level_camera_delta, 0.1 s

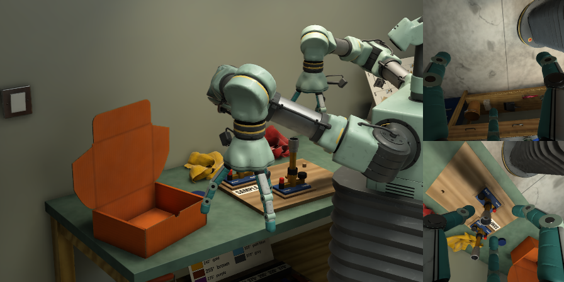R 302 650 2033, 0 100 0, -60 0 -80, 69, tips 0 -43 147, 37 21 146, -37 22 146. L 72 578 1241, 0 100 0, 53 0 85, 142, tips 0 82 147, 71 -41 147, -71 -41 147. Base. Camera 913, 0 33 94, 100 0 0

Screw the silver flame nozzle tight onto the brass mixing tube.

R539481477500500500501t500500500i501501500m500500500 L500500500 B500500500
